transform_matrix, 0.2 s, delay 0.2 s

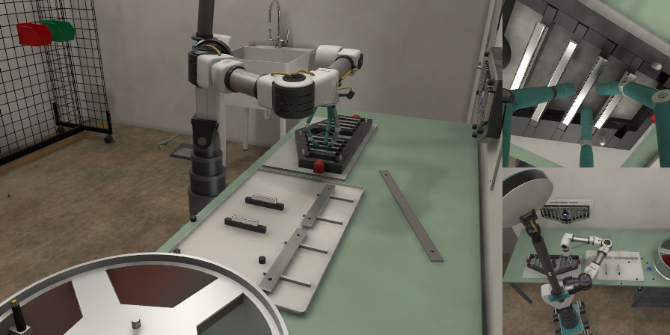R 435 -122 60, 1 4 -100, -32 -95 -4, 29, tips 0 -22 199, 18 10 199, -18 11 199. Base. Camera 349 -1563 611, -10 91 -41, 99 11 0
matrix: 0.946 -0.324 0.009 0.435 -0.325 -0.945 0.039 -0.122 -0.004 -0.040 -0.999 0.060; gripper: 0.029; thumb: 0.000 -0.022 0.199; index: 0.018 0.010 0.199; middle: -0.018 0.011 0.199
base: 0.000 0.000 0.000

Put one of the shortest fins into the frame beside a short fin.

matrix: 0.947 -0.320 0.007 0.392 -0.320 -0.947 0.031 -0.210 -0.004 -0.031 -1.000 0.106; gripper: 0.032; thumb: 0.000 -0.023 0.199; index: 0.019 0.011 0.199; middle: -0.019 0.012 0.199
